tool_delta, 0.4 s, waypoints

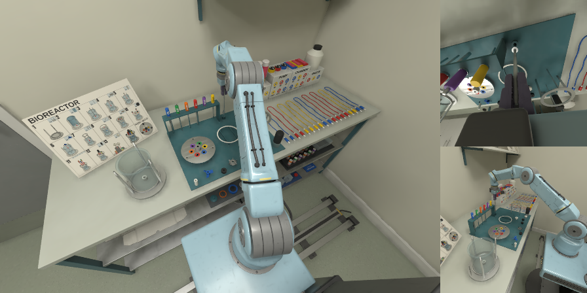R 18 523 785, 0 100 1, 90 0 45, 6. Base. Camera 710, 0 78 63, 100 0 0

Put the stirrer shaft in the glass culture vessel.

R429468458500500500494 B500500500
